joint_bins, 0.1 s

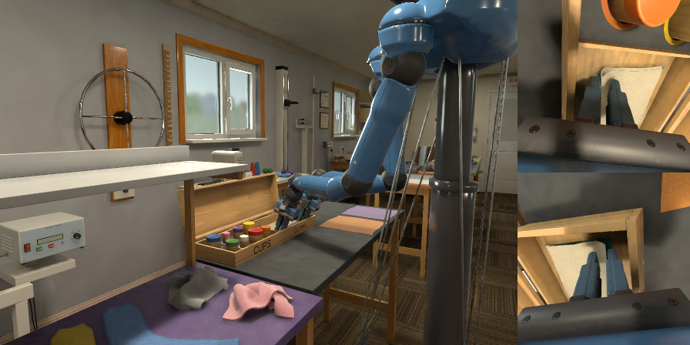R joints 21 -14 108 0 -72 -90, 411 -343 33, 35 -13 -93, -86 33 -38, 13. L joints -46 19 69 -10 -69 -63, 484 -154 33, 35 -13 -93, 87 -33 37, 13. Torso joints 751. Base. Camera 236 1239 441, 23 -97 -12, -97 -23 -1

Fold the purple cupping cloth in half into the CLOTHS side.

128 127 131 128 126 128 36 128 127 131 128 126 128 36 128 128 128 128
